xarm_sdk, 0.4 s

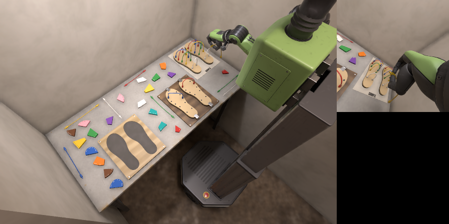R 429 -257 269, 15 -15 -98, 98 -12 16, 0, tips 18 35 106, 19 56 107, 6 44 64, -10 43 57. Base. Camera -28 554 1105, 34 -35 -87, -70 -71 1
arm.set_servo_cartesian([429.1, -256.8, 269.0, 170.5, 7.3, 81.7])
arm.set_gripper_position(0)
arm.move_thumb(18.0, 35.4, 105.9)
arm.move_index(18.6, 56.4, 107.4)
arm.move_middle(6.1, 44.4, 64.4)
arm.move_ring(-9.8, 42.9, 56.9)
base.move(0.0, 0.0, 0.0)

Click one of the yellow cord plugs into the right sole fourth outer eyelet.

arm.set_servo_cartesian([380.6, -287.1, 211.8, 172.1, 7.1, 81.3])
arm.move_thumb(18.2, 38.3, 104.8)
arm.move_index(19.4, 54.0, 105.9)
arm.move_ring(-9.8, 43.0, 56.9)
